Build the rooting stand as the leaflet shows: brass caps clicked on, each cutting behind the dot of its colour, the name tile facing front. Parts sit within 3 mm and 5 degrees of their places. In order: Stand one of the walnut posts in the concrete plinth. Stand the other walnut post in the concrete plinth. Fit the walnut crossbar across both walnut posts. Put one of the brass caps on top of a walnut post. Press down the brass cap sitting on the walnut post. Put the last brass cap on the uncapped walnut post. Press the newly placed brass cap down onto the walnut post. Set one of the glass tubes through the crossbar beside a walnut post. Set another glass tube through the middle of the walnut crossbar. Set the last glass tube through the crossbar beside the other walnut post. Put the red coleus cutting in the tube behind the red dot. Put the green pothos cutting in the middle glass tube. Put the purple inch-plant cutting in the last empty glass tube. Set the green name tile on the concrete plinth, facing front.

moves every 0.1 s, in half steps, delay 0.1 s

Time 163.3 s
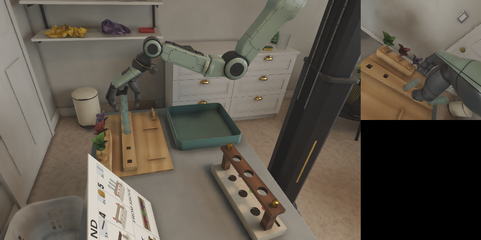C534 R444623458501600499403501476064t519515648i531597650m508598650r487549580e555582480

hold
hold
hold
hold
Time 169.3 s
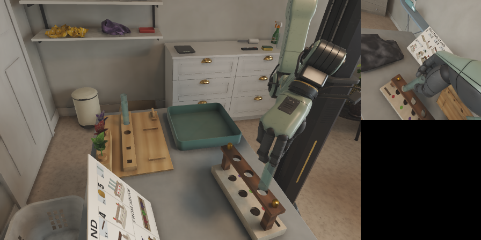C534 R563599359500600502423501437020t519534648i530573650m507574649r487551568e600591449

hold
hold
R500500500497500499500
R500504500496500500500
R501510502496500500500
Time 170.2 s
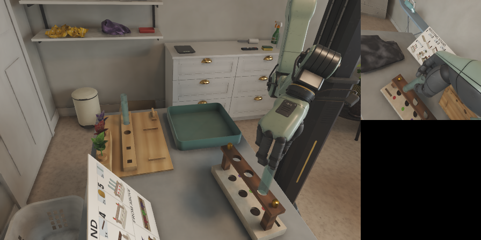C534 R563603359501600499423500436020t519534648i530573650m507574649r487551568e601592452

hold
hold
R500512500
R500526500
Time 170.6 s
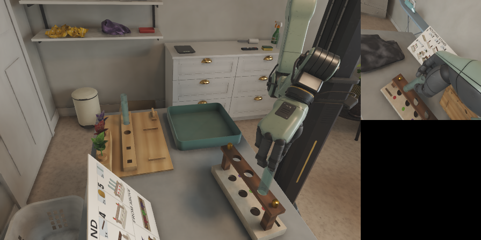C534 R563603359501600498423499437020t519534648i530573650m507574649r487551568e601592453

R500542500
R500556500
R501562502
R501562502
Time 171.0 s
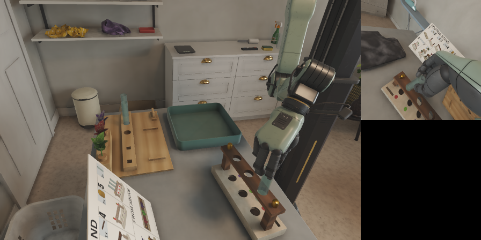C534 R563614359501600499423500437020t519534648i530573650m507574649r487551568e603594458

R500558500
R500552500
R500538500
R499522503
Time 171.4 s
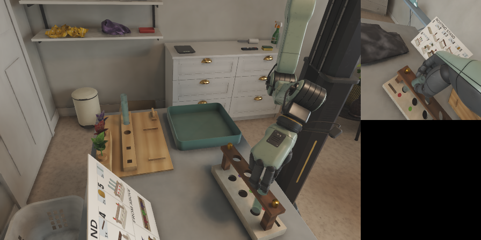C534 R563627359501600499423500436020t519534648i530573650m507574649r487551568e604595462

R499508503
R500502500
hold
hold
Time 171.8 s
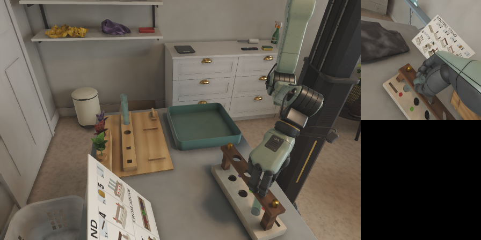C534 R563628359501600499423500437020t519534648i530573650m507574649r487551568e604595462

hold
Rt501513497i499493498m500493498
Rt499500500i500499500m500499500
Rt500499500i500501500m500501500
hold
Rt501500500i500501500m500501500
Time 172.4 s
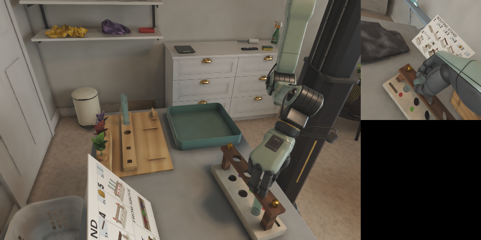C534 R563628359501600499423500437024t519532649i531574650m507576650r487551568e604595462

Ri500501500m500501500
Rt500496500i500506500m500506500r500500501
Rt500492500i500512500m500511500r500498506
Rt500489500i500515500m500514500r500499506
Rt500489500i500513500m501512500r500499507
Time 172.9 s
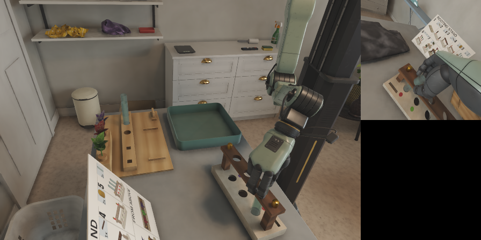C534 R563629359501600499423500437042t519525649i531586650m507586650r487549572e604595463

Rt500490500i500511500m501511500r500499507
Rt500492500i500508500m501508500
Rt500496500m500505500
hold
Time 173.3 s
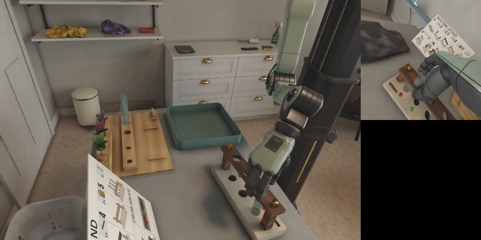C534 R563628359501600499423500437064t519514649i531598650m508598650r487548579e604595462

Rr500500501
hold
R501494502
R501486502
R500478500
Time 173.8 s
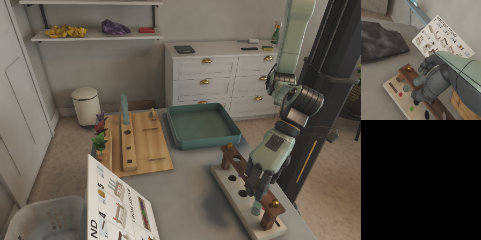C534 R563626359501600499423499437064t519514649i531598650m508598650r487548580e604595462

R500470500
R492472506
R477480520
R457488539
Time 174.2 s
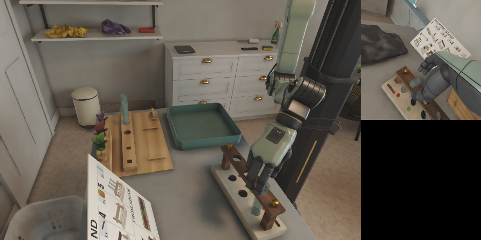C534 R561621361500600498423499437064t519514649i531598650m508598650r487548580e603595462

R440492559
R427492569
R422494572
R423496569500502500500
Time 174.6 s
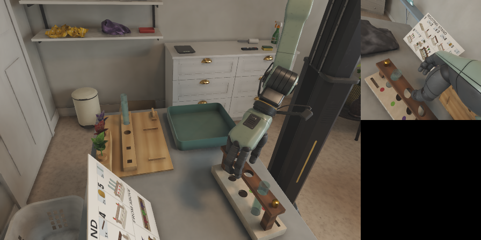C534 R544620378501600498423500437064t519514649i531598650m508598650r487548580e601597470

R423496569
R423494569501504502500
R424496571501506502500
R424498571501508502500
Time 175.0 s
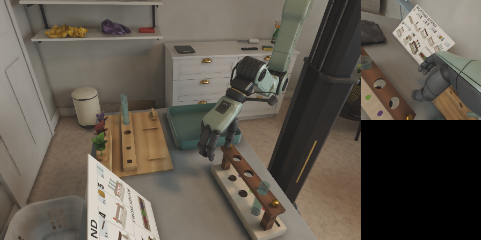C534 R526618394501600498421499439064t519514649i531598650m508598650r487548580e600597475

R424498571503510501500
R423498569503512501500
R423498569501512502500
R424498571501512502500
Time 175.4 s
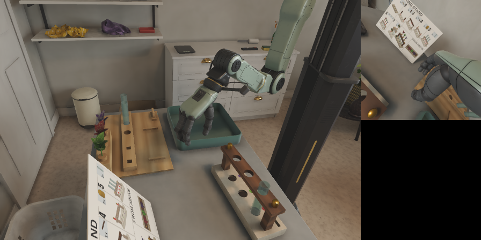C534 R509618410501600498416500446064t519514649i531598650m508598650r487548580e596597476

R424496571503512501500
R423498569503512501500
R423500569501512502500
R423498569501512502500
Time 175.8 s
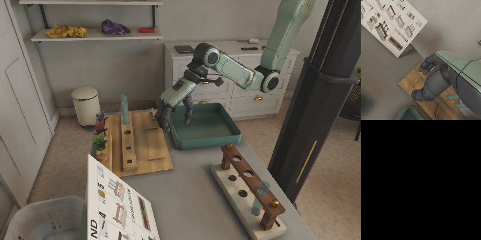C534 R492618426501600498411500454064t519514649i531598650m508598650r487548580e589596477

R424498571503512501500
R424500571503512501500
R424500568501512502500
R424500568501512502500
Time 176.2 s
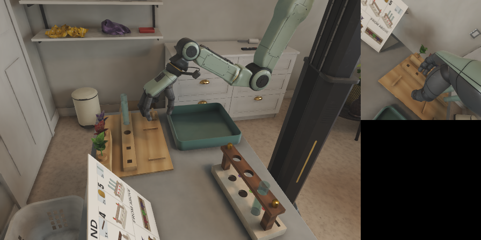C534 R477618440501600499408500461064t519514649i531598650m508598650r487548580e579593478

R423502569501512502500
R424502571501512502500
R424502571501512502500
R423506569504510503500
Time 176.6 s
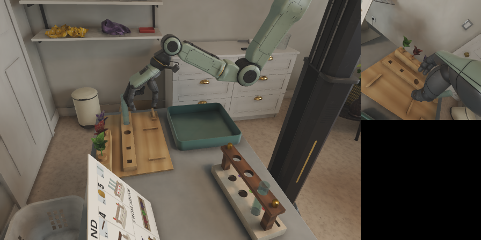C534 R458619458501600499405501470064t519514649i531598650m508598650r487548580e568589481

R423508569504510503500
R426508568501510502500
R431512563501508502500
R446516549
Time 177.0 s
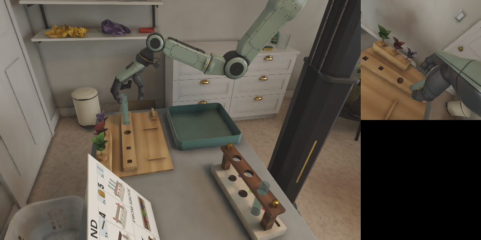C534 R444621472501600500403501476064t519514649i531598650m508598650r487548580e555583485

R467518528
R486514512
hold
hold
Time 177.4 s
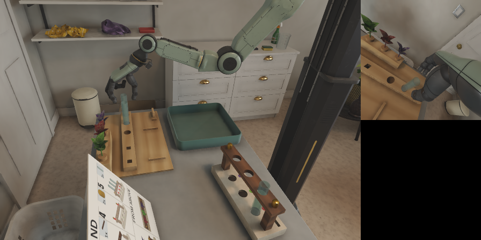C534 R439624476500600500403500476064t519514649i531598650m508598650r487548580e552580487

hold
hold
hold
R499508498t500504500i500496500m500497500
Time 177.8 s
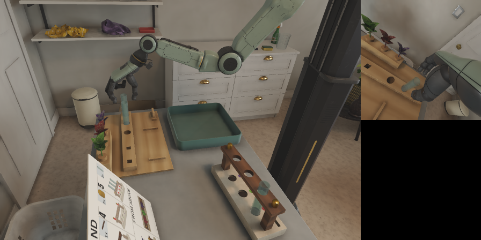C534 R439624476500600500403500476064t519514649i531598650m508598650r487548580e552581487

R499518498498502501500t500505500i500495500m500495500
R499526498t500505500i500495500
R500532500500500500500t500504500i500495500m500495500
R500526500t500504500i500495500m500495500
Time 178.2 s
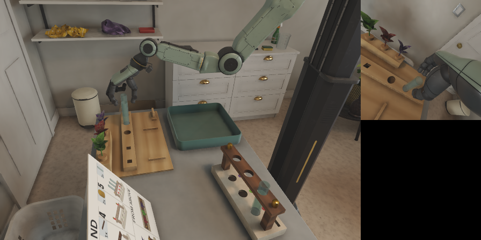C534 R439629476500600500403500477054t519519649i531592650m508593650r487548580e553581487

R500516500t500504500i500495500m500495500
Rt500504500i500495500m500495500
Rt500504500i500495500m500495500
R500500500t500504500i500495500m500495500
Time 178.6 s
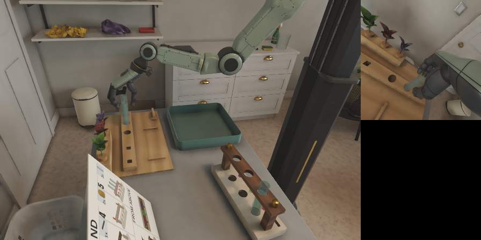C534 R439631476500600500403500477043t520524649i531586650m508586650r487548580e553581487

Rt500504500i500495500m500495500
Rt500504500i500495500m500495500
Rt500504500i500495500m500495500
Rt500505500i500495500m500495500
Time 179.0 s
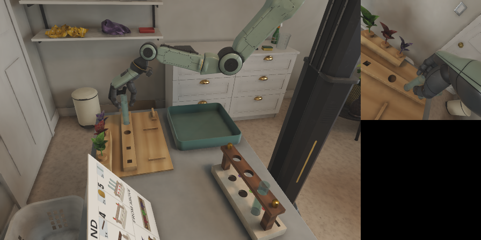C534 R439631476500600500403500477032t520529649i531580650m508580650r487548580e553581487

Rt500505500i500495500m500495500
Rt500505500i500495500m500495500
Rt500505500i500495500m500495500
Rt500505499i500497499m500498499
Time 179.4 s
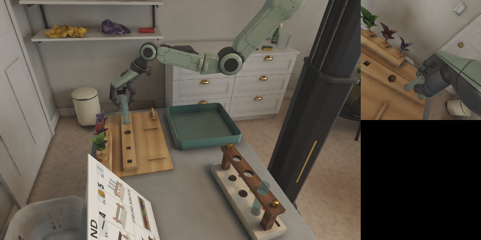C534 R439631476500600500403500477024t520532649i531575650m508575650r487548580e553581487

Rt501516496i499493498m500494497r500501497
R500498500t502526492i498489496m499490495r500500496
R500488500t503528490i498487495m499488494
R500476500t503528490i497485495m499486494r500500497
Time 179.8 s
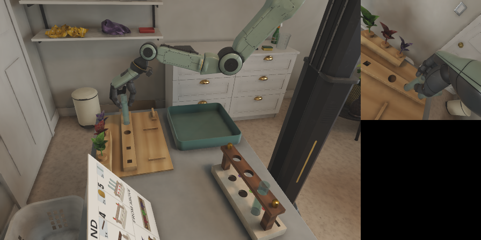C534 R439630476500600500403500477020t520535648i531574650m507575649r487548576e553581487

R500466500t503527491r500500497
R502458499r500500497
R514452488500498500500r500500497
R530448474500494500500r500501497
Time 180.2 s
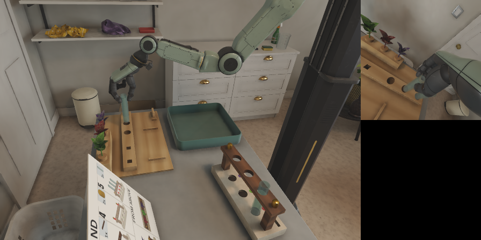C534 R441620474499600500403499476020t520535648i531574650m507574649r487549572e553581486

R550450457500492500500
R567454445499490498500r500501497
R576464438501490497500
R578468437501488497500
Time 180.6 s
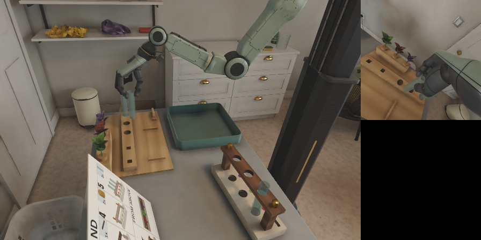C534 R456610461499600500405499469020t520535648i531574650m507574649r487550569e561586483

R578474437501488497500t502527491r500501498
R578476437499488498500
R579478434499486498500
R581480433501486497500
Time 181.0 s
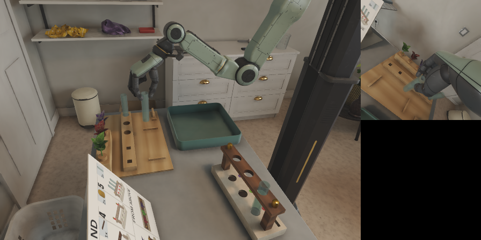C534 R473605447498600500409499460020t519535648i530574650m507574649r487551567e571590479

R581482433500488496500
R581484433498488496500
R579484434499486498500
R582486435501486497500
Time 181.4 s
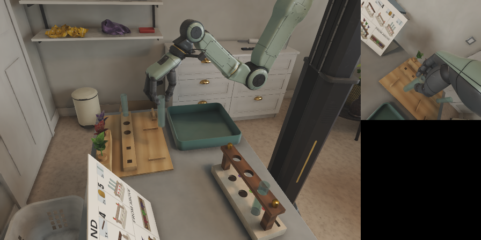C534 R488601434499600500412499452020t519535648i530574650m507574649r487551567e580593476

R581486433501486497500
R581486433499488498500
R581488433499488498500
R579490434499488498500
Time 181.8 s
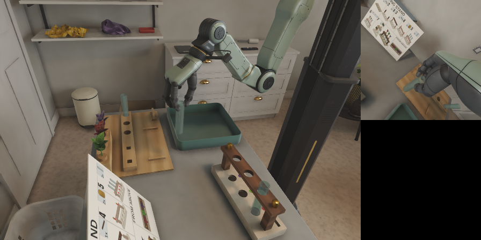C534 R506598419499600501417500444020t519535648i530574650m507574649r487551567e587595473

R581490433499488498500
R581492433499490498500
R581492433499492498500
R581492433499494498500
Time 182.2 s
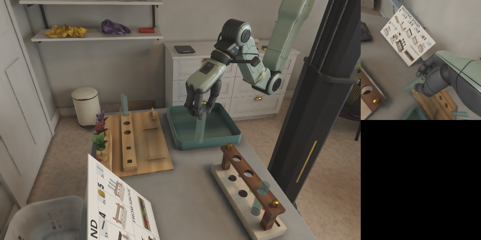C534 R524596404499600501421500438020t519535648i530574650m507574649r487551567e593596470

R579494434499496498500
R579496434
R581498433
R580500436
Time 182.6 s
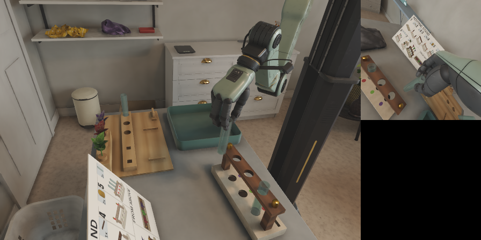C534 R542596388500600501422500437020t519535648i530574650m507574649r487551567e597595465

R575504439
R566510448
R545514464
R523514480
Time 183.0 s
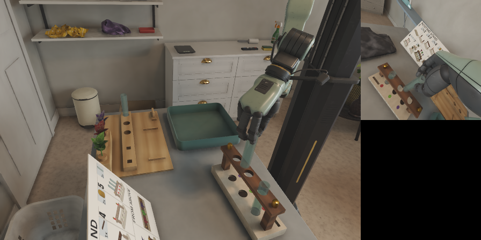C534 R556598377500600501422500437020t519535648i530574650m507574649r487551567e600595461

R508508494
R502502499
hold
hold
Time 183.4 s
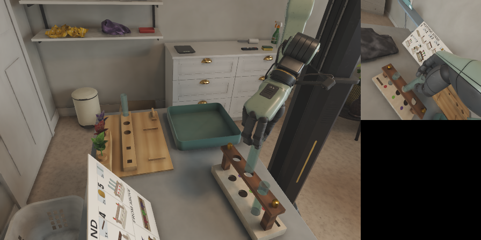C534 R557599376500600501423500437020t519535648i530574650m507574649r487551567e601595461

hold
R499502503499500498500
R499504503496500497500
R501510502
R501516502
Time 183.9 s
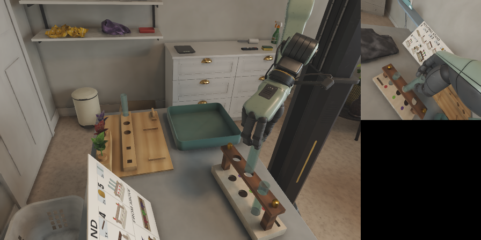C534 R557600376501600499423500437020t519535648i530574650m507574649r487551567e601595463

R500516500498500501500
R500512500
R500506500
hold
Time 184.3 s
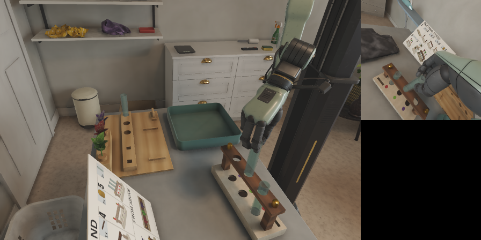C534 R557603376501600498423500437020t519535648i530574650m507574649r487551567e602596465

hold
R500512500
R500526500
R500542500
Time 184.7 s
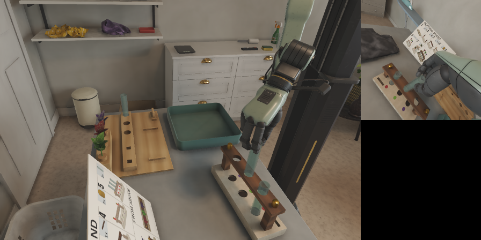C534 R557605376501600499422500437020t519535648i530574650m507574649r487551567e602596467

R500556500
R501562502
R501562502
R500558500
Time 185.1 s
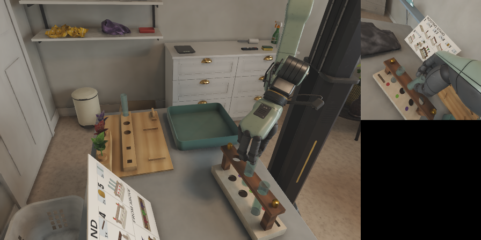C534 R557619376501600499423500437020t519535648i530574650m507574649r487551567e605597473

R500552500
R501538502
R501522502
R500508500
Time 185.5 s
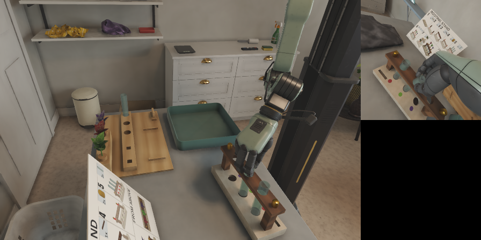C534 R557628376501600499423500437020t519535648i530574650m507574649r487551567e606598476

R500502500
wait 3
R500502500t501514497i499492498m500493498
Rt501500500i500499500m500499500
Rt500499500i500501500m500501500
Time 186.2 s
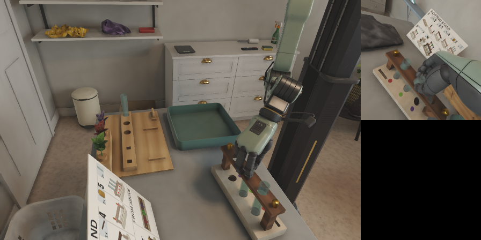C534 R557628376501600498422500437022t519533649i531574650m507575650r487551567e606598476

hold
Rt500500499i500501500m500501500
Ri500501500m500501500
Rt500496500i500506500m500505500r500500501
Rt500492500i499512499m500510500r500498506
Rt500489501i500513500m501513500r500499506
